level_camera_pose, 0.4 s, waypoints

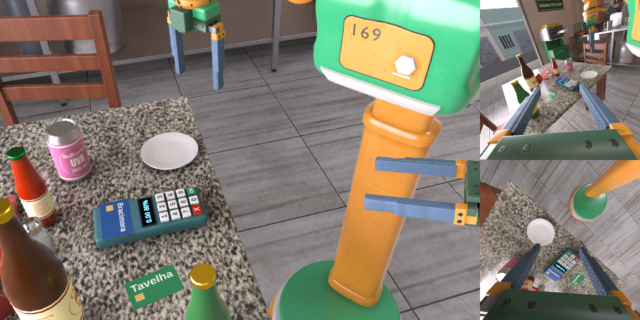R -77 427 718, 0 100 0, 80 0 -60, 80. L 176 404 412, -92 20 35, 38 15 91, 80. Camera 1402, 0 66 75, 100 1 0
R481607429500600500580500440080 L544601353408520535538515591080

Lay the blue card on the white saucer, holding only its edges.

R480607428502600500577499437065
